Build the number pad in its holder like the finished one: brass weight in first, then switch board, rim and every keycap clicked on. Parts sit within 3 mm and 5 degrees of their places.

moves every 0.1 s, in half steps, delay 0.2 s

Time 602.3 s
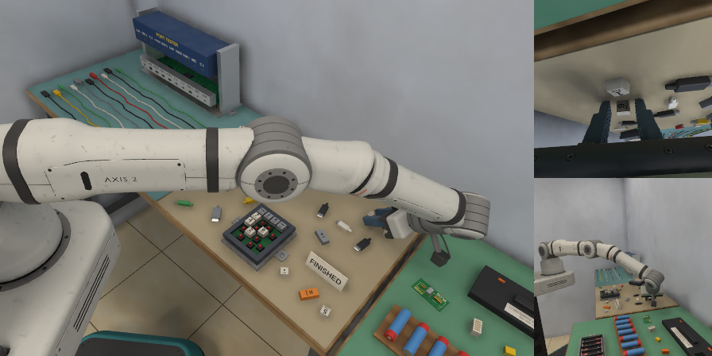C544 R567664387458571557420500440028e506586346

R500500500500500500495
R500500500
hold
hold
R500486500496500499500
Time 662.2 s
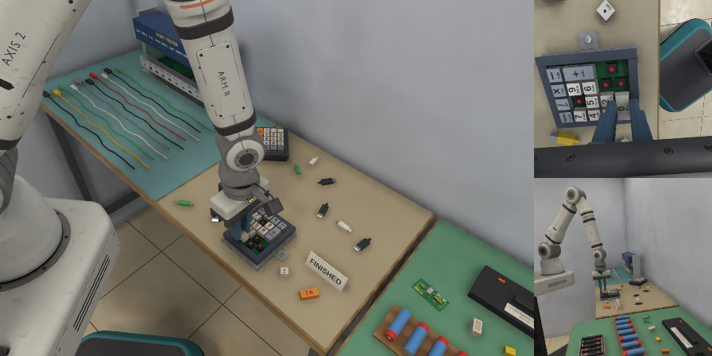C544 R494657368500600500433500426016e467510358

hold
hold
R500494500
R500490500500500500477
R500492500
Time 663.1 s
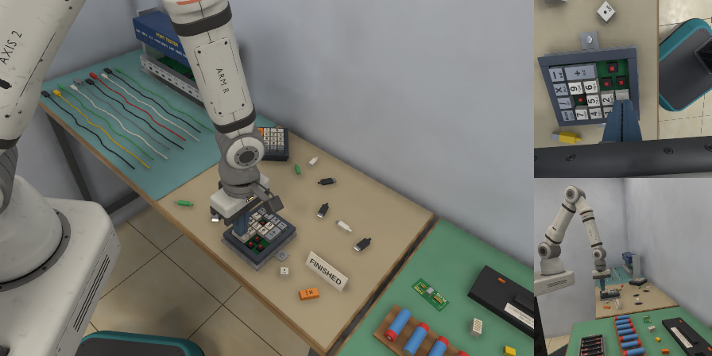C544 R494655368500600500433500426000e465509358

R500512500
R500518500
R500522500
R500522500
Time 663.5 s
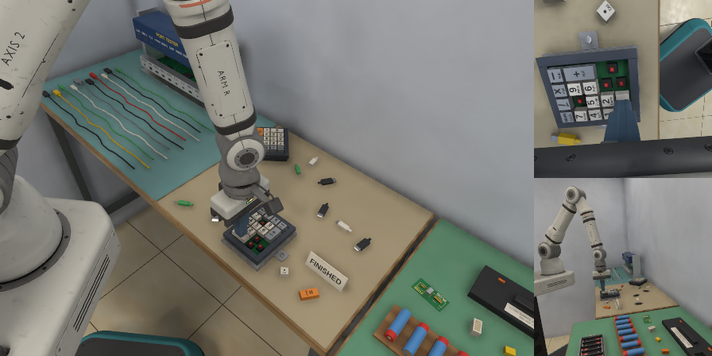C544 R494657368500600500433500426000e467510358

hold
hold
R500510500
R500496500499500501528
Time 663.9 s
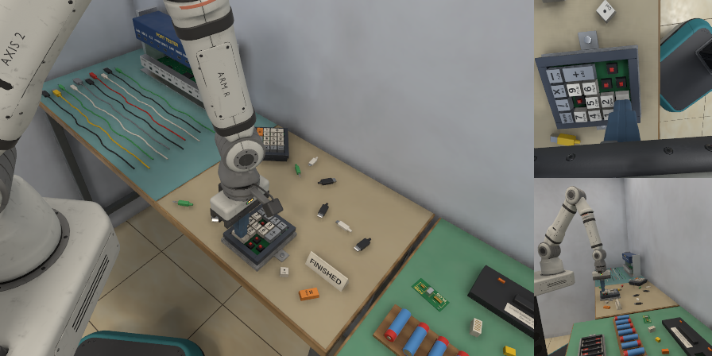C544 R494657368500600500433501426000e467510358

R501476499500498500500
R506454494500492500500
R526436481500476500500
R552434464500460500500
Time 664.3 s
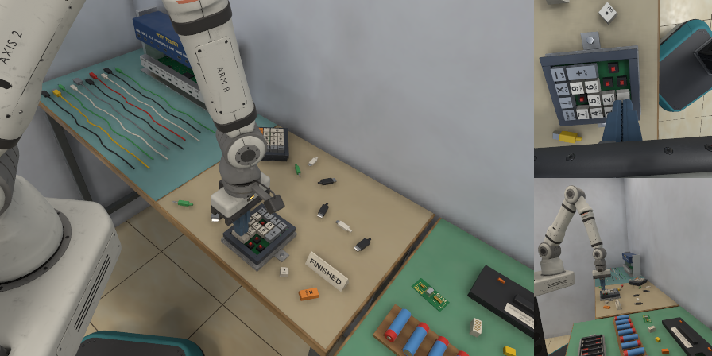C544 R495652367500600500435500424009e463507357

R575460445500446500500
R585496435500438500500
R576540443500440500500
R557568459500448500500
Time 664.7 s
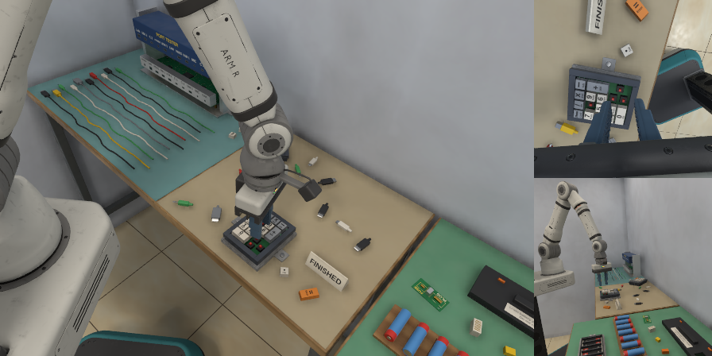C544 R509644357500600500467500406028e463505348

R529570478500464500500
R511552492499482499500
R501528499499494499500
hold
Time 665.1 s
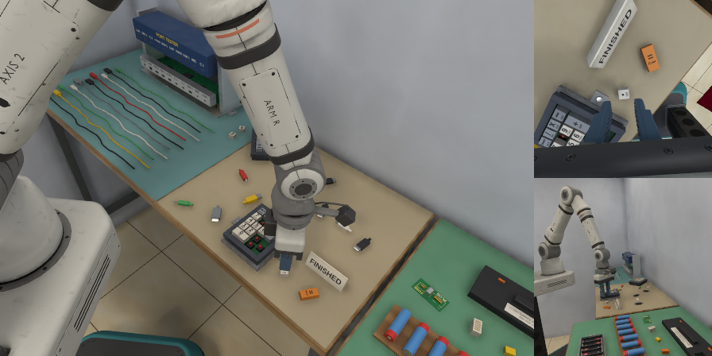C544 R517657351500600500494500400028e475515346

hold
hold
R500512500
R500526500500498500500
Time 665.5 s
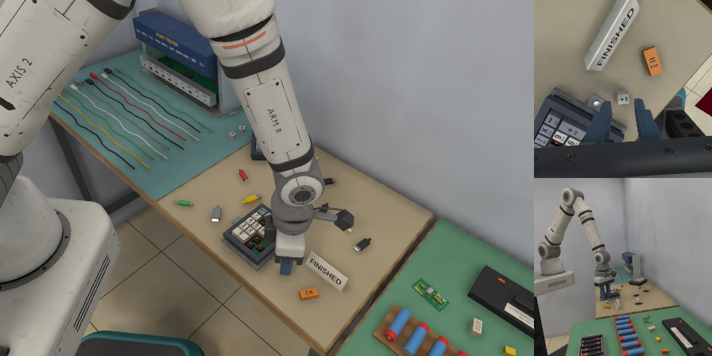C544 R517658351500600500494500400028e476516346

R500530500
R500524500
R500514500
R500506500
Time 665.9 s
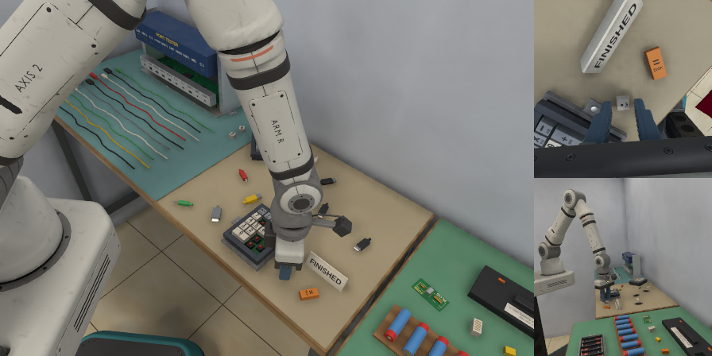C544 R517664351500600500495500400028e480519346

hold
R500500500500500500486
hold
hold
hold
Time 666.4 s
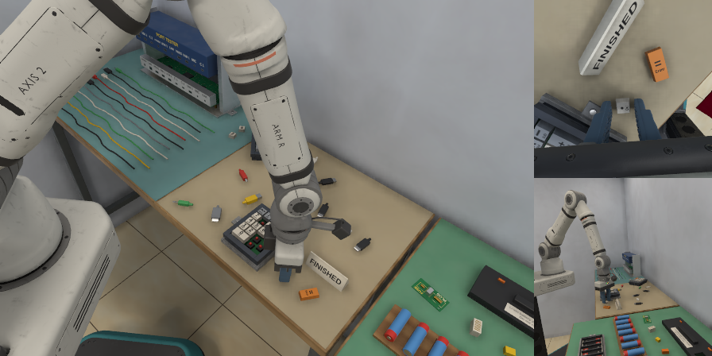C544 R517664351500600500495500400028e480520346

hold
R500500500500500500496
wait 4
R500482500
R499464501500504500500
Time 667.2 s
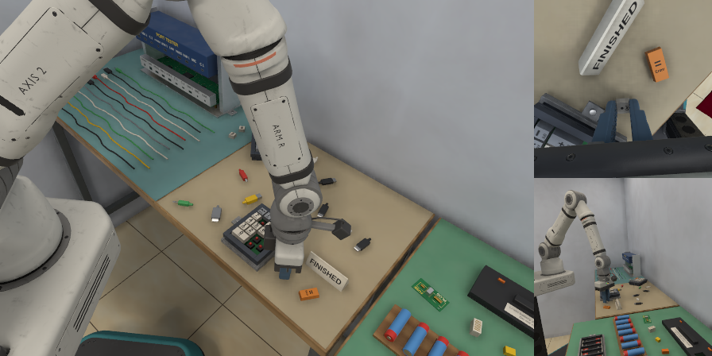C544 R517664351500600500495500400016e480520346

R491444505500520500500
R483436514500540500500
R464448526500554500500
R448472536500562500500
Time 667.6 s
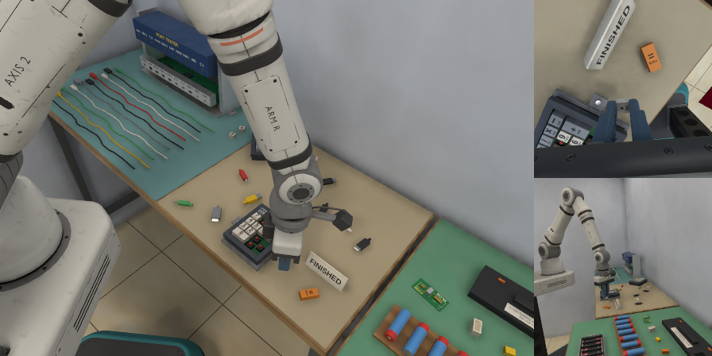C544 R514652353500600500475500403016e472512346

R440498541500562500500
R443514541500556500500
R456518532501538501500
R470518521501520501500
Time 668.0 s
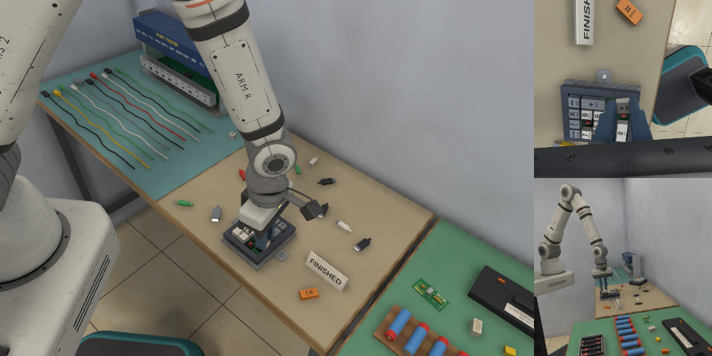C544 R503651360501600500440500420016e466508352

R484512510
R497504503500502500500
hold
hold
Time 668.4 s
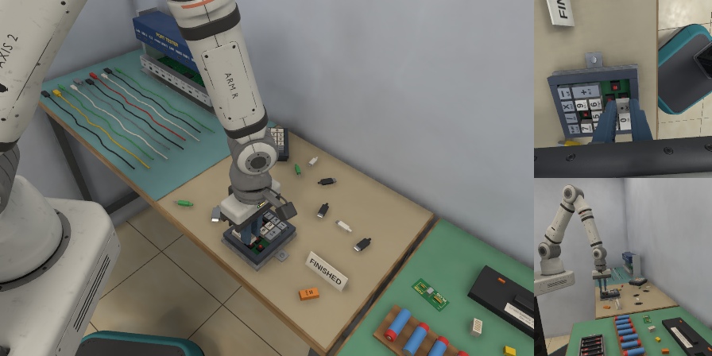C544 R499654363500600500433500426016e466509354

R500508500
R501514499
R501516499
R501512499
R500508500
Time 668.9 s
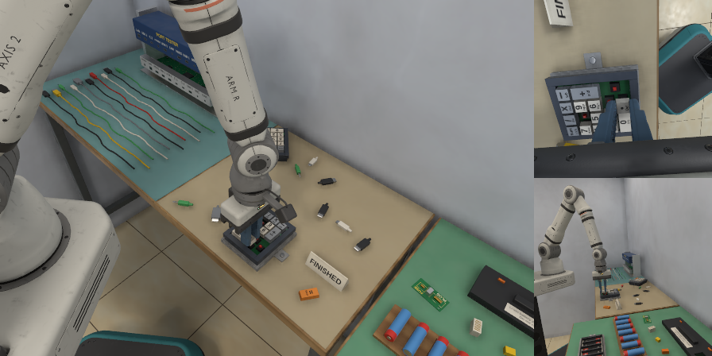C544 R499656363500600500433500426016e468510355

R500504500500500500510
R500500500500500500507
R500500500
hold
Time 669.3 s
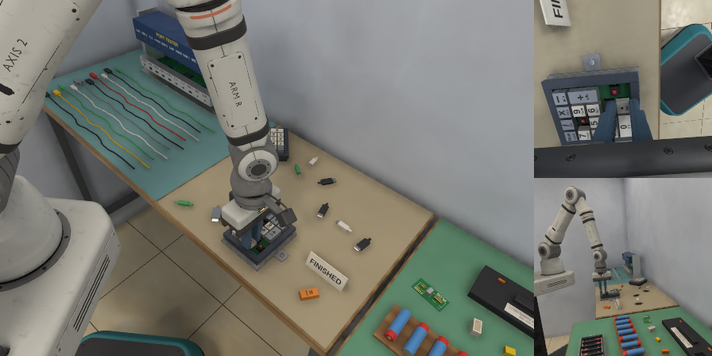C544 R499657363500600500433500426016e469511355

hold
hold
hold
R500492500
R500486500500500500477
